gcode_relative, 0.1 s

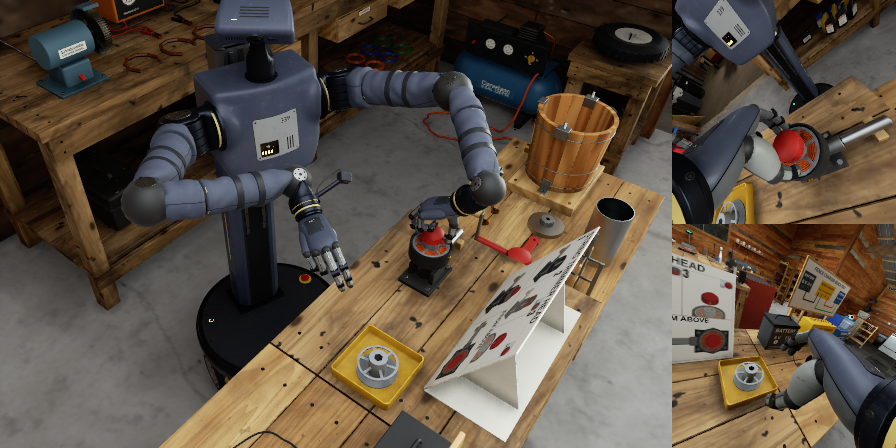R 570 -92 1050, 48 14 -86, 84 -37 41, 75, tips 15 2 124, 24 91 126, 6 92 126, -10 40 66, -21 39 60. L 534 197 1001, 0 0 -100, 92 40 0, 59, tips 15 -10 125, 24 -84 125, 6 -84 125, -10 -40 66, -22 -39 59. Base. Camera 1269 -580 1971, -61 41 -67, 54 84 3

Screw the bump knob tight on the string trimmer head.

T2 G91 G1 X0.2 Y0.0 Z0.4 A-0.2 B0.0 C11.8 S59.8
